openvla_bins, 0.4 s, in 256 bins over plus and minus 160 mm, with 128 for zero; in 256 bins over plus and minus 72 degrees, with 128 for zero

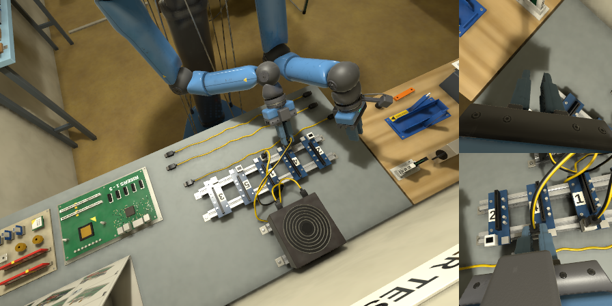R 195 -45 781, 35 88 33, -91 41 -11, 15. L 401 -61 732, 49 60 63, -56 77 -30, 20. Base. Camera 777, -7 -40 -91

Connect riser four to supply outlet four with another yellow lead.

129 133 138 130 128 128 0 128 128 128 128 128 128 53 128 128 128
